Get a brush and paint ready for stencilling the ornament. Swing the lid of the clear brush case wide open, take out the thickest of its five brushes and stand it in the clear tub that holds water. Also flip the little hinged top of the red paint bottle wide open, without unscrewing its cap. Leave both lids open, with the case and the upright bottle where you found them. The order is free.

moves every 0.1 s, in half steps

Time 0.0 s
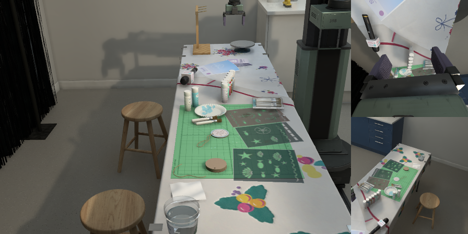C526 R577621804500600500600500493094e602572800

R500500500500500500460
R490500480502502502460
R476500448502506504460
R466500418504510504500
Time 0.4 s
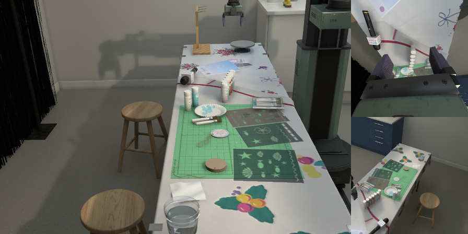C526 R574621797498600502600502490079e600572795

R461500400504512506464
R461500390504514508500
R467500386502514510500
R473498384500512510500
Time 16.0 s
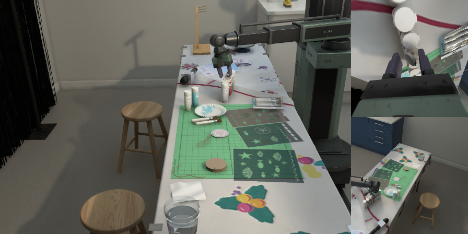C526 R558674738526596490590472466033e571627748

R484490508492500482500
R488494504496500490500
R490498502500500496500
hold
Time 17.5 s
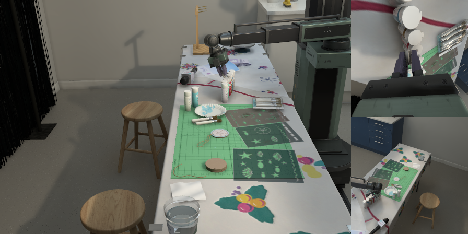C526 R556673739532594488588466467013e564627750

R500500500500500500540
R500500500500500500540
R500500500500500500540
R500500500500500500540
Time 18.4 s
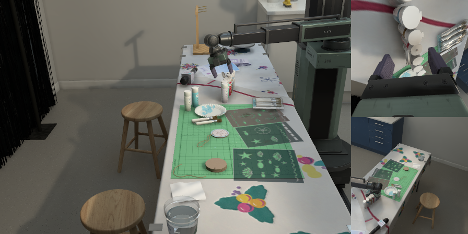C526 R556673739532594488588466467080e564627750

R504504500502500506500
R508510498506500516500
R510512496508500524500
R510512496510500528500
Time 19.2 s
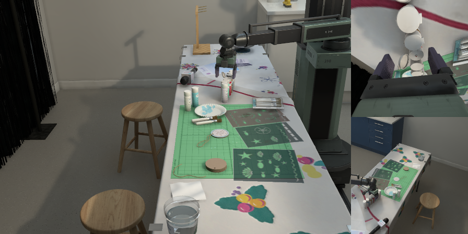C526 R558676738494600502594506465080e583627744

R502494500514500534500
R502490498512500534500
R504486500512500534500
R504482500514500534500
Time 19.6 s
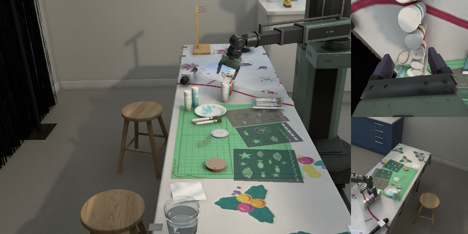C526 R559673738469594512589533467080e596627741

R502478500514500534500
R498474500512500534500
R492470502512500534500
R486466504512500534500
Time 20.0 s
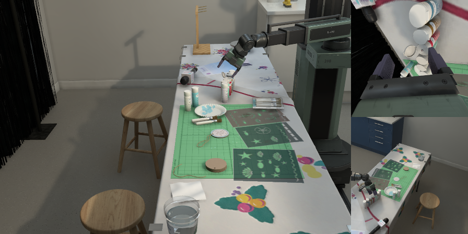C526 R557667739446582520577558472080e606627738

R476464508512500534500
R466462514512500532500
R462472516508500522500
R462488516504500510500
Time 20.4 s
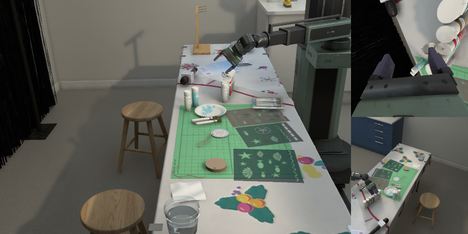C526 R551660741432569525564573476080e608627738

R468502512500500498500
R478512508496500492500
R484518506494500486500
R486520506494500484500
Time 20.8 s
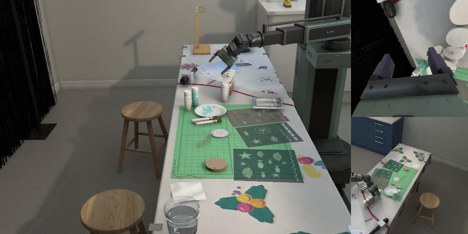C526 R546662743436573523568569475080e601627740

R490520504494500484500
R492518502494500484500
R494512502496500490500
hold
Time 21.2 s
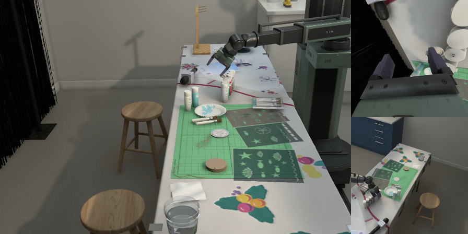C526 R544666744444580520575560472080e595627741

R508490498504500508500
R518476492510500522500
R518474494508500522500
hold
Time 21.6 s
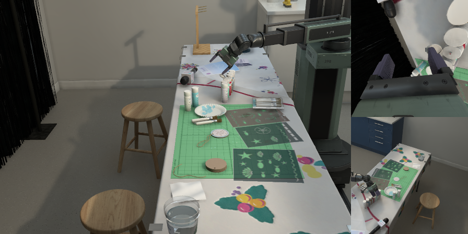C526 R547662743435572524567570475080e602627739

hold
hold
R526482484506500512500
R556468468510502522500
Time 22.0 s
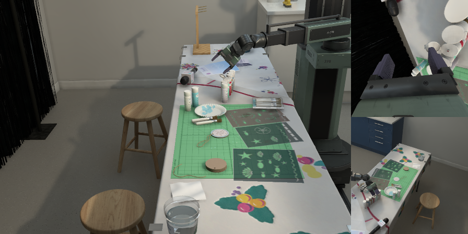C526 R551660740430567526563575477080e605627738

R580472454508500520500
R590484444
R598498437500498500500
R596512435500496492500
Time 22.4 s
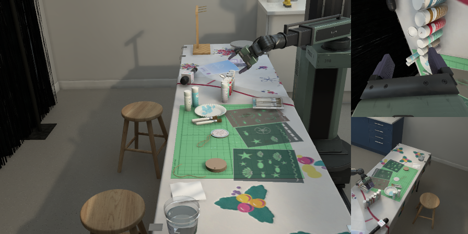C526 R571657728427562527559578479080e626627729

R588532426498490478500
R578546416496484462500
R572550410496478454500
R574548408496474452500
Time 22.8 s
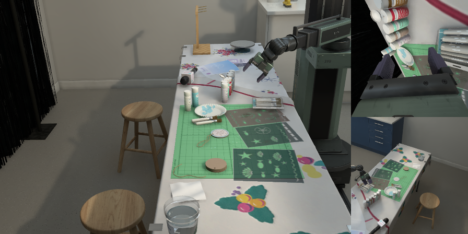C526 R586665712440578519577562486080e635627718

R578542408494470452500
R582538408494468452500
R588532412494466452500
R588524416492466454500
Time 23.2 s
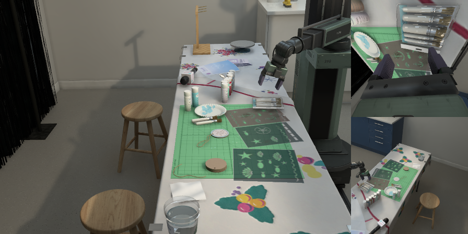C526 R607674690471596504596528507080e638627707

R574514432492470464500
R552508452494478474500
R528506474496488484500
hold
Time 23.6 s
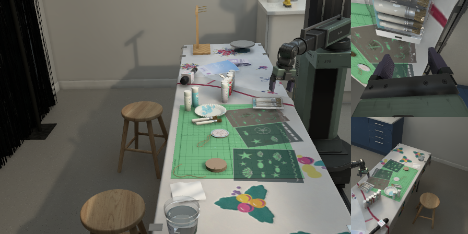C526 R617675682487599498597513520080e640627701

hold
hold
R500504500
R500516500e500516500
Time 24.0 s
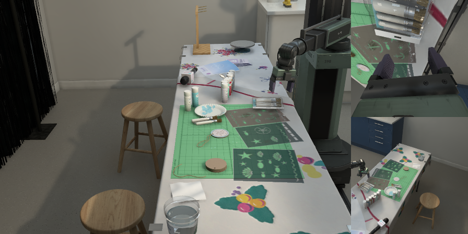C526 R617676682487599497597513520080e640627701

R500534500e500532500
R500548500e500542500
R500552500e500544500
R500550500e500544500
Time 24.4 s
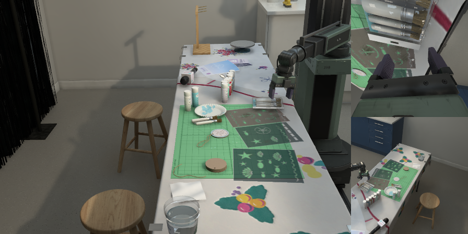C526 R617686682488599497597513520080e640636701

R500542500e502542500
R500526500e502526500
hold
hold
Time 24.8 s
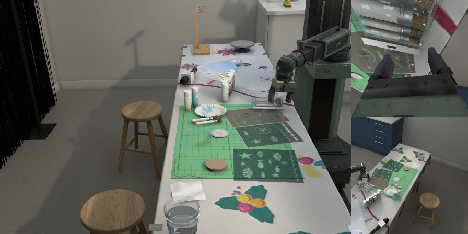C526 R617690682487599497597513520080e640642701

hold
hold
R500502500
R500512500e500512500
R500526500e500526500
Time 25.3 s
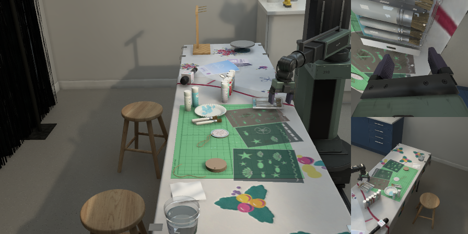C526 R617692682487599497597513520080e640643701

R500536500e500536500
R500534500e500534500
R500522500e500522500
hold
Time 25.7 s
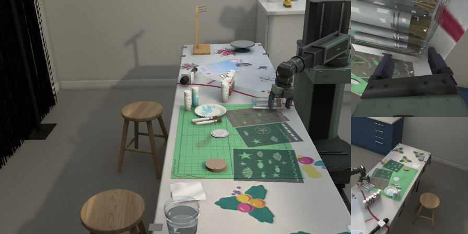C526 R617698682487599497597513520080e640649701

hold
hold
hold
R500500500500500498500
R500502498500500496500
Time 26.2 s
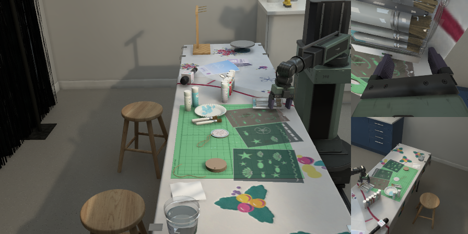C526 R617698681488599497597512520080e640649701

R500502498502500494500
R500500500502500494500
R498500500500500494500
R500500500500500494500
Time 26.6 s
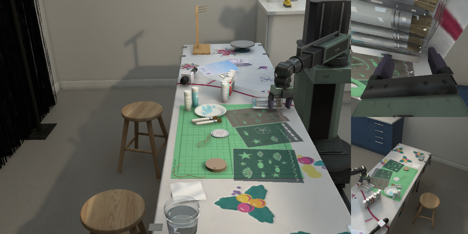C526 R616698681493600498598507520080e638649700

R500502500502500494500
R500502500502500494500
hold
R500502500500500494500
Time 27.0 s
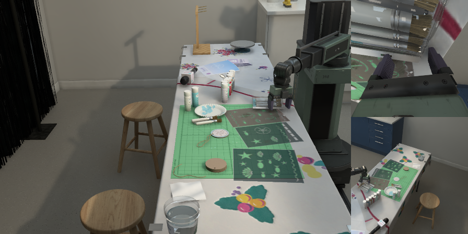C526 R617698681496600499598504520080e636649699

R500502500502500492500
R500502500502500492500
R500502500500500492500
R500502500500502490500
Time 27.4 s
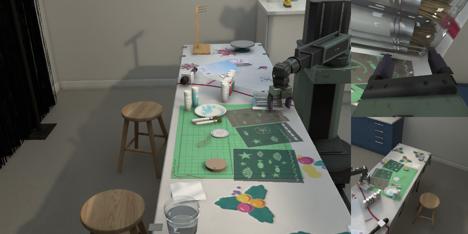C526 R617698681499600500598501520080e635649698

R500500500502502490500
R500500502502500490500
R500500502500500488500
R500500502500502488500
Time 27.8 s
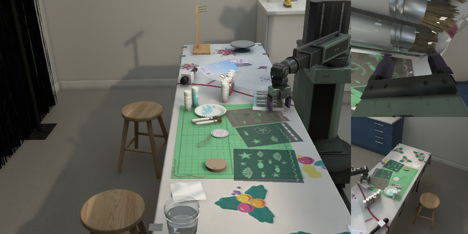C526 R616698681504600501598496520080e632649698

R500500502502502488500
R500500502502500488494
hold
hold
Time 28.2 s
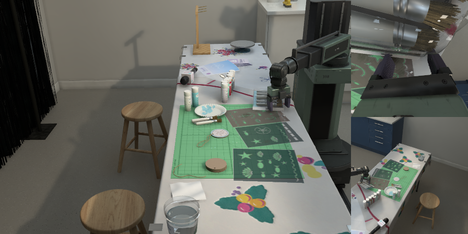C526 R616698681507600503598493521078e631649697

hold
hold
R502502500498502492494
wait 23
R502500500
hold
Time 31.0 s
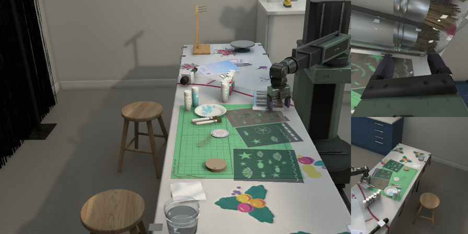C526 R616698681507600503598493521078e631649697

hold
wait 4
R502502500500502492504
hold
hold
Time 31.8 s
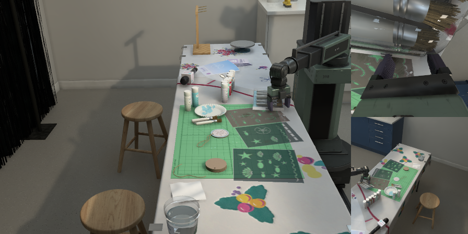C526 R616698681507600503598493521077e631650697

hold
hold
hold
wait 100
R498500498498502488500
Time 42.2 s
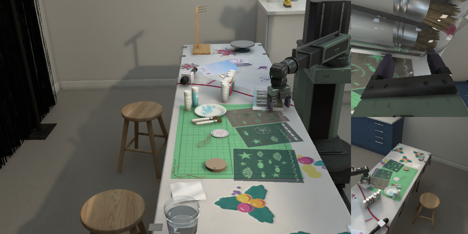C526 R616698681507600503598493520077e631650697

R496500498498502486500
R496500498498500484500
R496500498500500484500
R496498498500500482500
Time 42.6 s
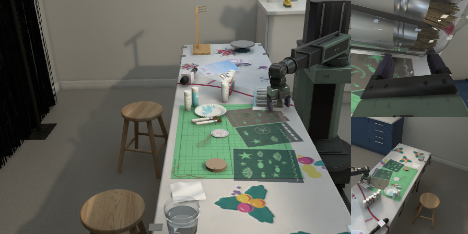C526 R616698681510599504598489519077e629650696

R496498498500498480500
R496498500500498480500
R496500500498496482500
R496498500498496482500
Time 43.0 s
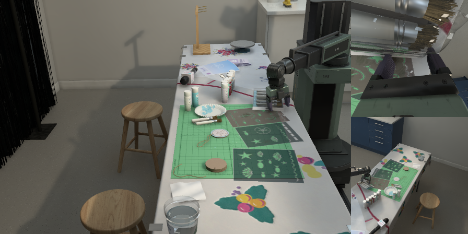C526 R616697681515599505597484517077e626649695

R496498500498496480500
R496504498500500500510
hold
hold
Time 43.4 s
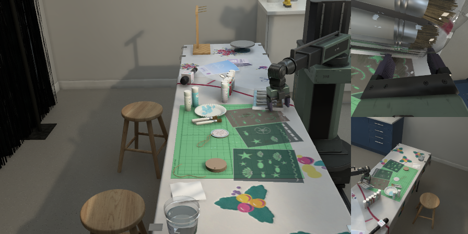C526 R616697681512599506598487517079e628649695

hold
R494502500498500492494
R496502500498500494500
hold
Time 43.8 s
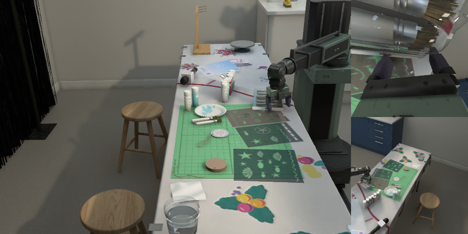C526 R616698681512599506598487517081e628650695

hold
R500500500498500492497
hold
hold
hold
hold
hold
R500500500
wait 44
R500498500500500490500
